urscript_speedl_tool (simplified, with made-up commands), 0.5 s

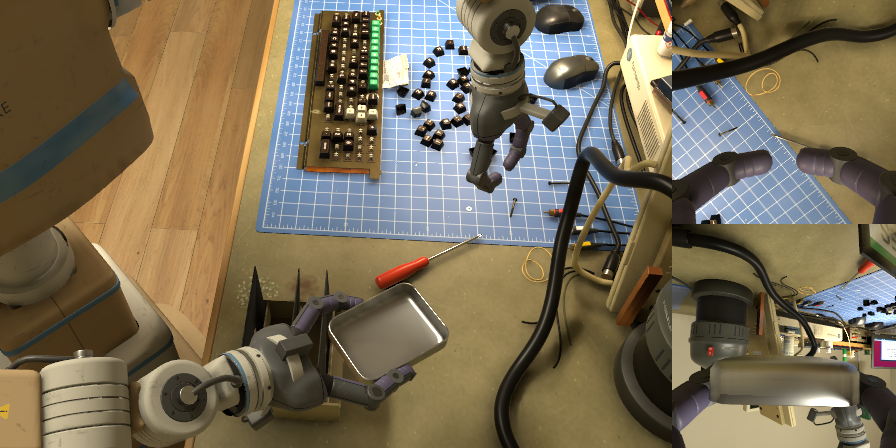R 42 667 361, 79 39 48, -52 0 85, 78, tips 0 -48 146, 0 47 147. L 214 684 605, 20 97 -12, -64 4 -76, 16, tips 0 17 130, 0 -16 130. Camera 868, 0 79 61, 100 0 0

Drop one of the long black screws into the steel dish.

right: speedl(in_tool([0.016, -0.008, -0.003, -0.02, 0.00, -0.01]), a=5)
right: rq_move(127)
right: set_thumb([0.000, 0.000, 0.000])
right: set_index([0.000, 0.000, 0.000])
left: speedl(in_tool([-0.019, -0.240, 0.117, 0.06, 0.16, -0.34]), a=5)
left: rq_move(224)
left: set_thumb([0.000, 0.000, 0.000])
left: set_index([0.000, 0.000, 0.000])
